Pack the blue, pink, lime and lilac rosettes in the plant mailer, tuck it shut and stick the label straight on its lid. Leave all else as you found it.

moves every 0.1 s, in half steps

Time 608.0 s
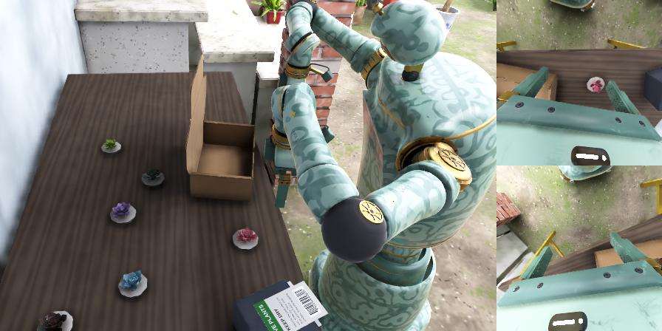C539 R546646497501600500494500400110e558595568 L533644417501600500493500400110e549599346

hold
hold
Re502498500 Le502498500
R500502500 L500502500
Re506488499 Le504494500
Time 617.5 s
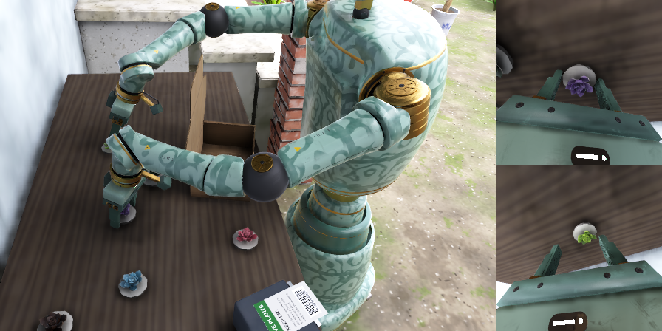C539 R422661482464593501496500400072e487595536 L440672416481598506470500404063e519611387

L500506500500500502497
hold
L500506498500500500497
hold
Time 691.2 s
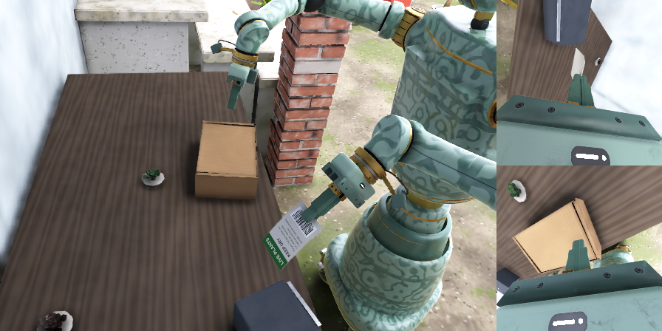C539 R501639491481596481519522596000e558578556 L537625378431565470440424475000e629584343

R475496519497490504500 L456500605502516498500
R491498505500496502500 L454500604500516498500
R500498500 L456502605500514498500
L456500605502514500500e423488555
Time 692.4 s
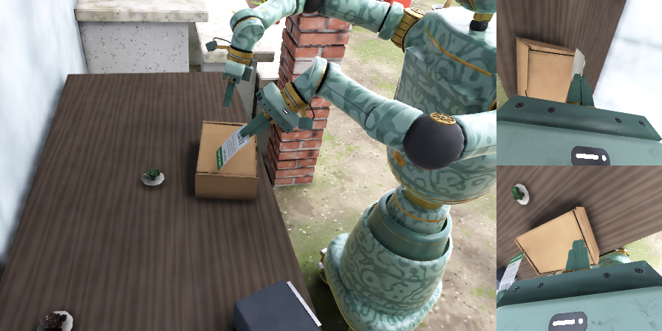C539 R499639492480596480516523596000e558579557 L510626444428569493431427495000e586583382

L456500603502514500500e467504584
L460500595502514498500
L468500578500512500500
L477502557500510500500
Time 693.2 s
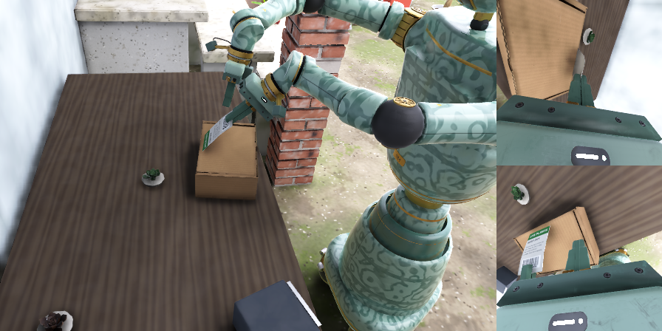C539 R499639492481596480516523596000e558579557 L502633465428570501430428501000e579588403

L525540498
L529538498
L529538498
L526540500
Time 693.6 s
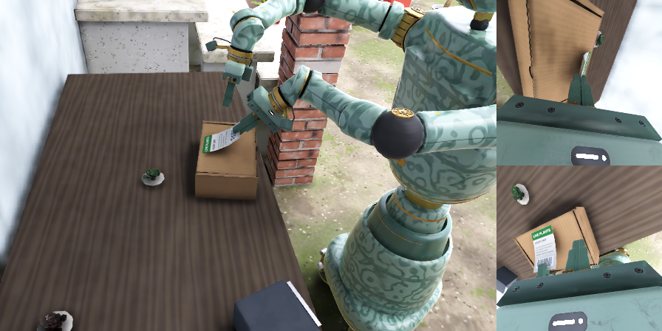C539 R499639493481596480516523596000e558579557 L507642464428569501431428501000e580592400

L522540501
L516534500
L510522499
L506506499
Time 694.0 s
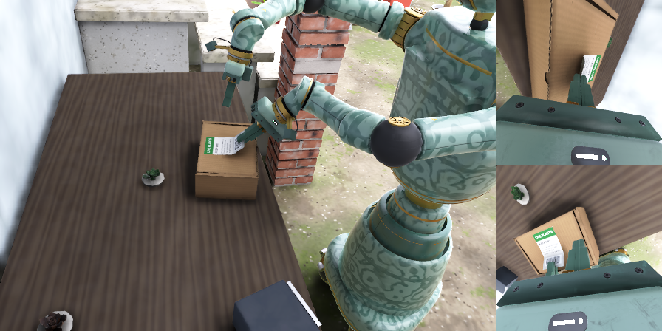C539 R499639493481596480516523596000e558579557 L510648465428569501431428501000e580596399

hold
hold
hold
R493498477500494502500
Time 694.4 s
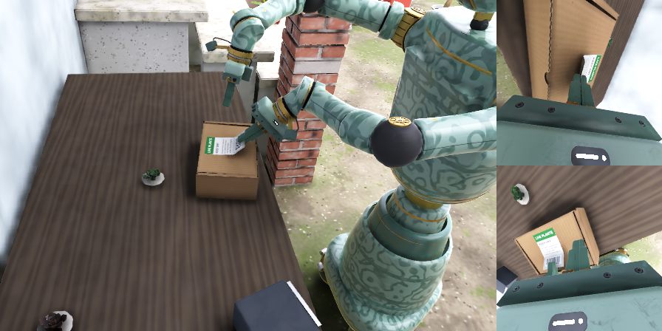C539 R499639492480596480515523596000e558579557 L510648465428570501430428501000e580596399

R483496453497488504500
R472494427497482506500
R468494414497480506500
R473504409499482506500
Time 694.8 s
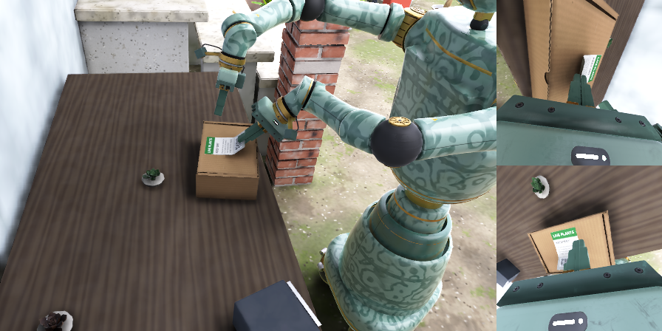C539 R493638477480595476502525597000e555580544 L510648465428570501430428501000e580596399

R483516413499486506500
R494524430497490504500
R501526452498496502500
R504518476
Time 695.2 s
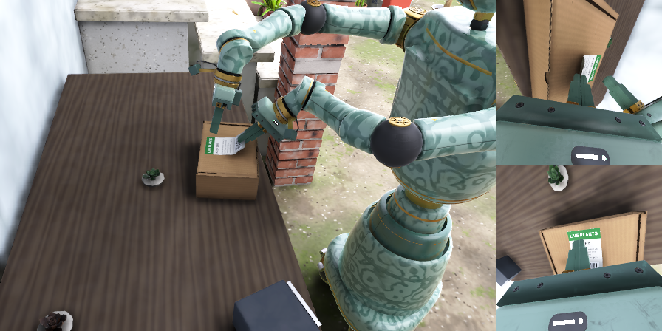C539 R492643464480595474496526597000e555585529 L510648465428570501430428501000e580596399

hold
hold
hold
hold
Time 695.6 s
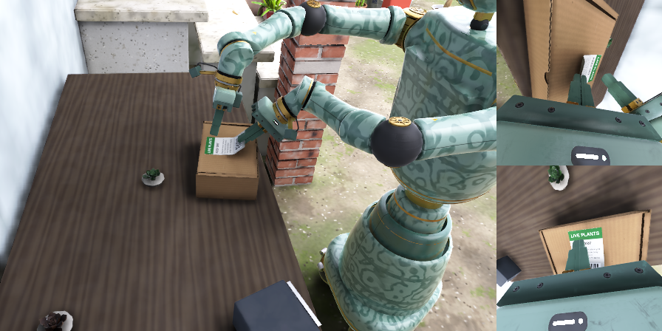C539 R492644464480594474496526597000e555585528 L510648464428570501430428501000e580596399

R500514500
R502530500500498500500
R502536500 L500500500
R502530502500498500500
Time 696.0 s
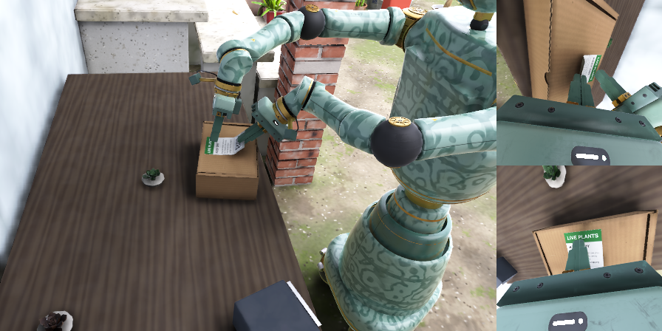C539 R492649464480595474495526597000e554588528 L510648464428570501430428501000e580596399

R502526500
R500520500
R500512500
hold
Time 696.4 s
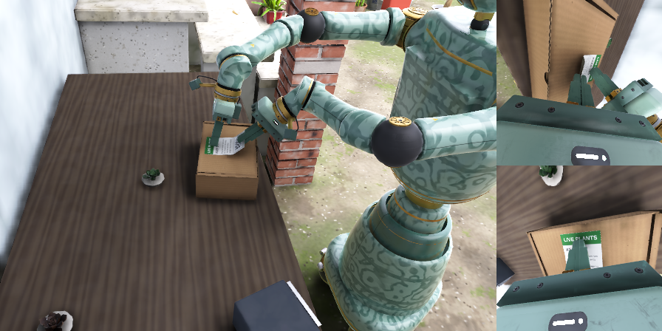C539 R492652464480594474495526596000e555590527 L510648464428569501431428501000e580596399

hold
R500506500 L498496500500500500520e498490502
R500508500 L496494499
L494492501
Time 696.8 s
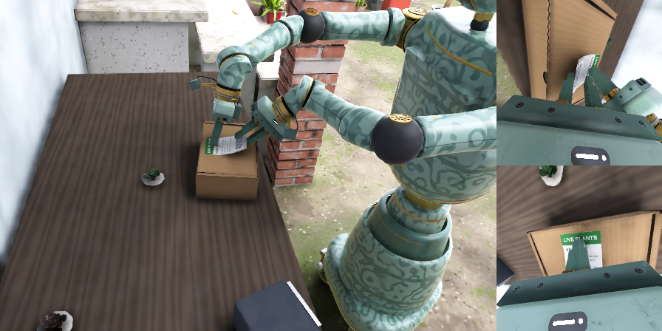C539 R492652464480594474495526596000e554591527 L510647464428569501431428501020e580595399

L498492500
L514478500
L531464493500500500540
L536454465500500500540
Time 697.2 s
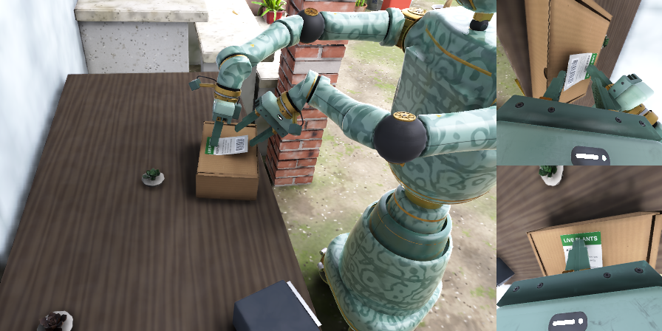C539 R492652464480594474495526596000e554591528 L514642463428569501431428501060e580593398

R500504500 L525454427500500500529
R502488500 L512462403
R506474501 L506466394
R524472500 L504466391
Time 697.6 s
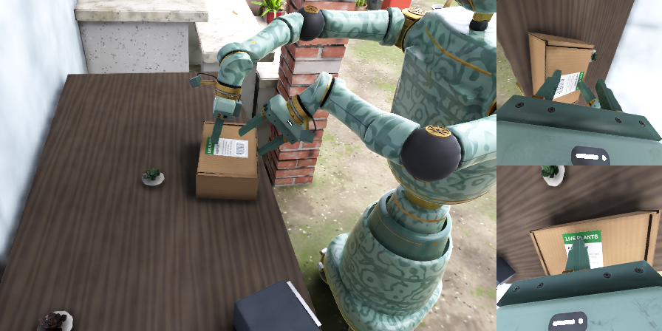C539 R492650464480595474495526597000e554589528 L516634443428569501431428501079e587588380

R544482501 L505468398e548480424
R546500501 L504474416
R536514501500500500500 L501482437
R520526499 L501492466
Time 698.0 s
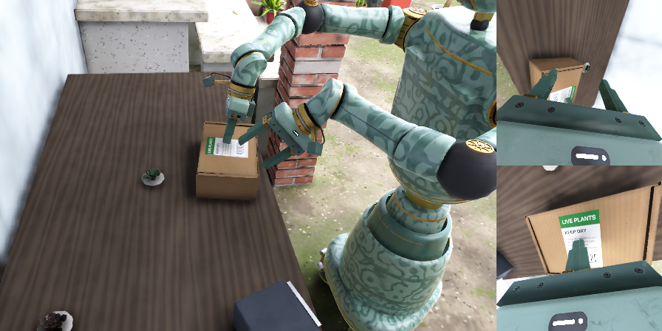C539 R501650464480594474495526597000e554587535 L516629427428569501431428501080e595585367

R508528499
R504518501 L500498500
R502504502
R502488502
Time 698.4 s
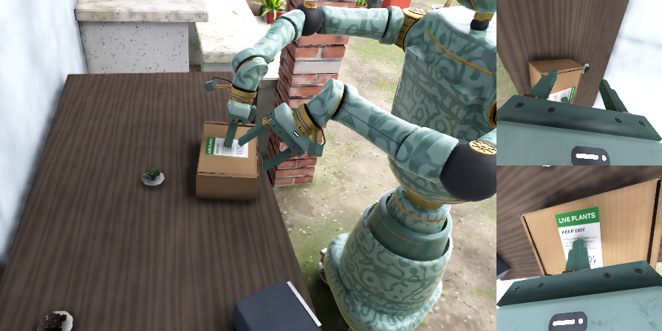C539 R501653464480594474495526597000e554588536 L516629427428569501431428501080e596585366

R508470501
R528468500
R549480499
R546500501
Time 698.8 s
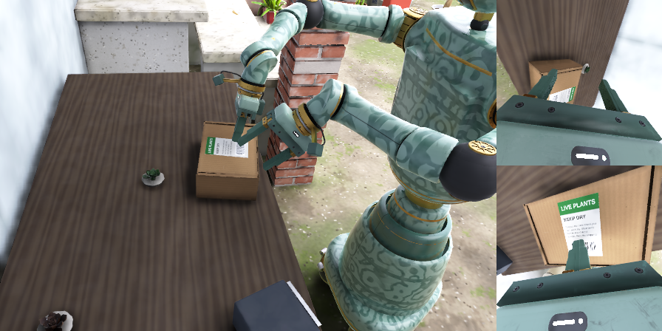C539 R508648464480594474495526597000e554585539 L516629427428569501431428501080e596585366

R532518501
R516530500
R506530499
R502518498
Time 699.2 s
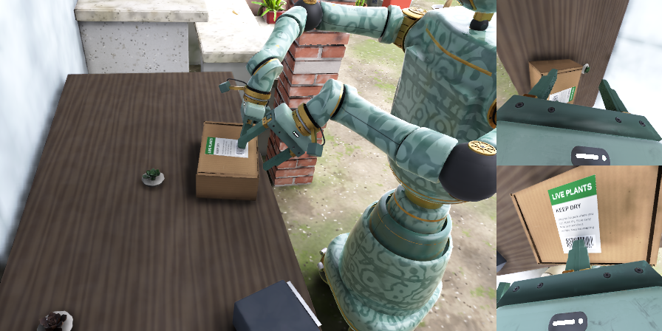C539 R511653464480594474495526597000e554587541 L516629427428569501431428501080e596585366

R502504500
R502484500
R502462502
R501434510
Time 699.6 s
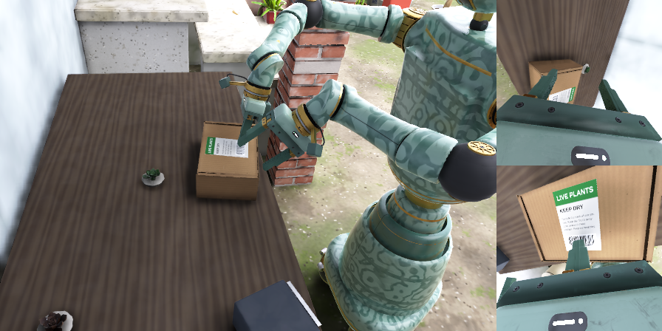C539 R511648464480594474495526597000e555585541 L516629427428570501431428501080e596585366

R502422527500500500540
R500428553500500500540
R501446575500500500540
R500458585500500500540
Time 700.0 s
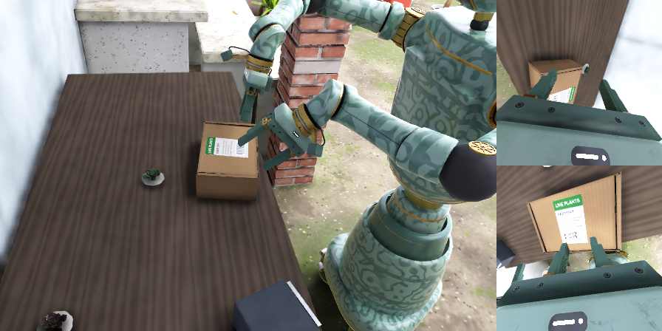C539 R511635476480594474495526597055e557577551 L516629427428569501431428501080e596585366

R500464581500500500540e523474566
R503472565e521478552
R501482549e515490537
R500490526
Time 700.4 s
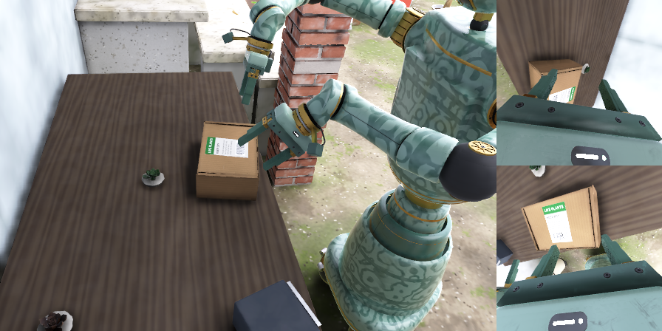C539 R511630488480594474495526596080e561574563 L516629427428569501431428501080e596585366

hold
R502498500
hold
hold
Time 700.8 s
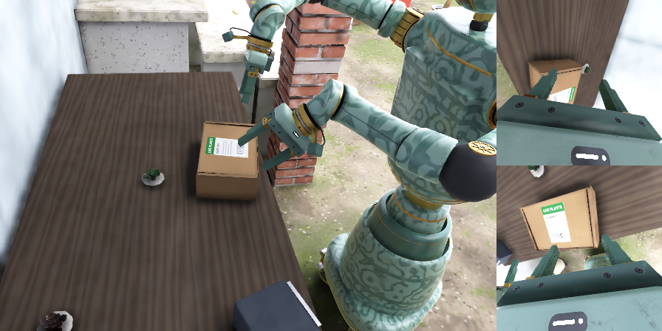C539 R511630489480594474495526596080e561574564 L516629427428569501431428501080e596585366

hold
hold
hold
hold
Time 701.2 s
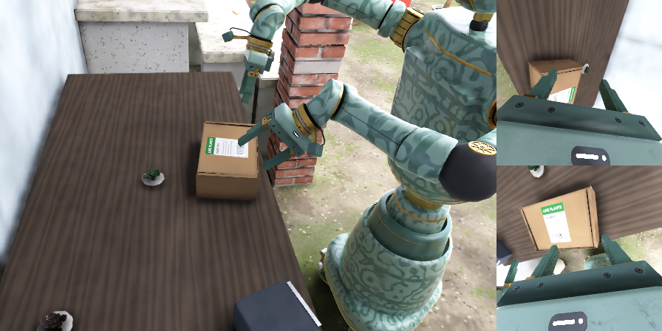C539 R511630489480594474495526596080e561574563 L516629427428569501431428501080e596585366

hold
hold
hold
hold
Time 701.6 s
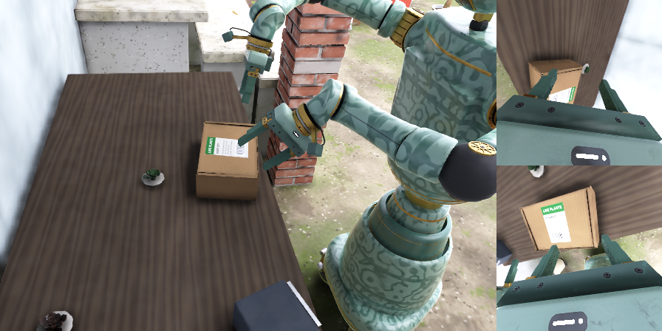C539 R511630489480594474495526596080e561574563 L516629427428569501431428501080e596585366

done
